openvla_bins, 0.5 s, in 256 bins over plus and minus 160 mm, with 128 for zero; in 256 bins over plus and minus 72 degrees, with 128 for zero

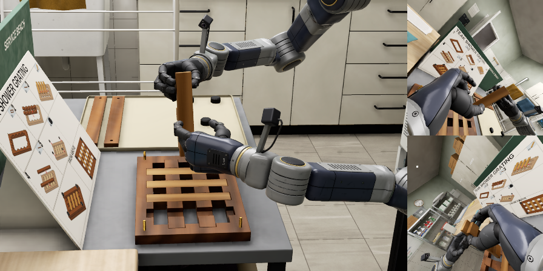R -44 -106 1274, 22 41 -89, -98 7 -20, 28, tips 15 26 124, 23 68 125, 6 68 125, -10 43 56, -22 42 51. L -13 -20 1179, -21 -42 88, 98 -4 21, 32, tips 15 -15 124, 15 -79 125, 6 -44 74, -10 -40 66, -21 -39 60. Base. Camera 1545, 2 -91 -41

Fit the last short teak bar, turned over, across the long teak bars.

128 128 128 128 128 128 35 128 128 128 128 128 128 128 128 128 128 128 128 128 128 128 126 134 136 127 129 126 84 128 128 128 128 128 128 128 128 128 128 128 128 128 128 128 128 128 128
